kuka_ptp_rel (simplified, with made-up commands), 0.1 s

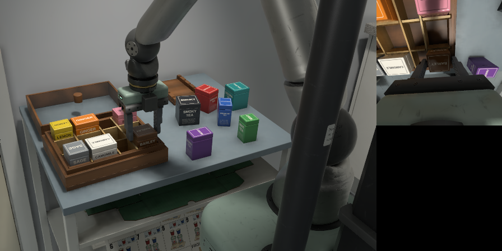R joints -29 21 -1 122 1 37 26, 411 198 80, 0 0 -100, 3 -100 0, 63. Torso joints 476. Base. Camera -416 553 620, 75 -44 -50, -48 -88 4

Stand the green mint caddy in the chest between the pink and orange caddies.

PTP_REL {A1 -0.01, A2 -0.57, A3 -0.01, A4 -0.16, A5 -0.01, A6 0.73, A7 0.01}
GRIP(68.2)
